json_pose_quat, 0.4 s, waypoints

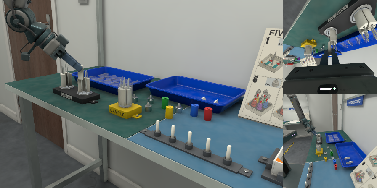R 493 129 123, 68 -22 -70, 33 95 2, 11. Base. Camera 210 -678 304, 53 79 -31, 83 -56 2
{"arm": {"position": [0.493, 0.129, 0.123], "rotation": [0.385, 0.155, 0.908, -0.057], "gripper": 0.011}, "base": [0.000, 0.000, 0.000]}

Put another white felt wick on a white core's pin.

{"arm": {"position": [0.493, 0.129, 0.121], "gripper": 0.010}}
